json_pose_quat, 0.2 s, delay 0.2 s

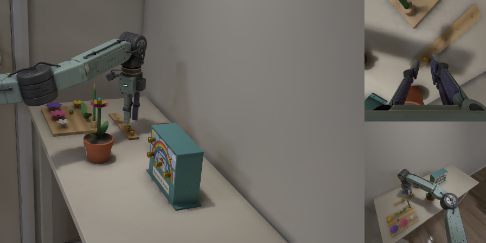R 833 118 64, 0 0 -100, 48 88 0, 28. Base. Camera 683 -1509 746, 18 90 -39, 98 -17 8
{"arm": {"position": [0.833, 0.118, 0.064], "rotation": [0.001, -0.248, -0.969, 0.001], "gripper": 0.028}, "base": [0.000, 0.000, 0.000]}

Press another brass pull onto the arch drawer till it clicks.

{"arm": {"position": [0.833, 0.119, 0.060], "rotation": [0.000, -0.248, -0.969, -0.001]}}
